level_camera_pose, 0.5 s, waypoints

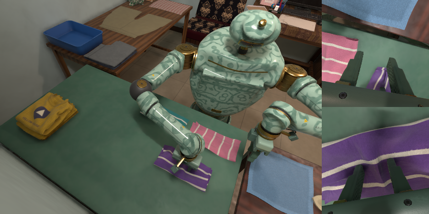R 130 768 297, 0 100 -1, -88 0 48, 40. L 378 630 297, -5 98 -17, -40 -18 -90, 41. Base. Camera 1541, 3 77 64, 100 -3 0
R532692324500600499412500548040 L594658324495598483460482410041 B500500500

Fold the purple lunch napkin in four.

R532693324500600500412500548029
